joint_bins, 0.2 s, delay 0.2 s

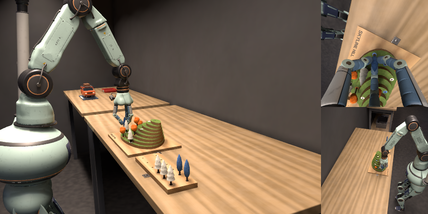R joints -10 21 127 -2 26 16, 370 68 63, 0 0 -100, 100 -7 0, 13, tips 0 -14 146, 13 7 146, -12 7 146. Torso joints 305. Base. Camera 0 -1280 397, 38 91 -19, 92 -39 -4

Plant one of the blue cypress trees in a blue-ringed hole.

128 128 128 128 128 128 27 128 123 130 135 131 130 122 132 130 128 128 128 128
